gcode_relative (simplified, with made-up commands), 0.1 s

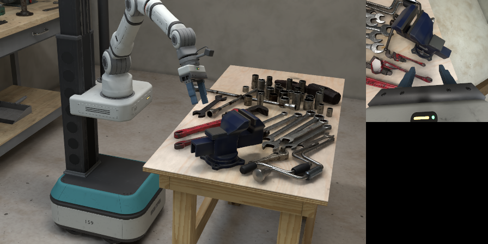R 611 -500 178, 40 -36 -84, -25 -93 28, 61. Camera 1060 -2075 808, -28 87 -40, 95 32 3

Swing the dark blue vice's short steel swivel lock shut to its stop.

G91 G1 X0.2 Y0.4 Z-0.2 A0.0 B0.0 C0.0 S97.0
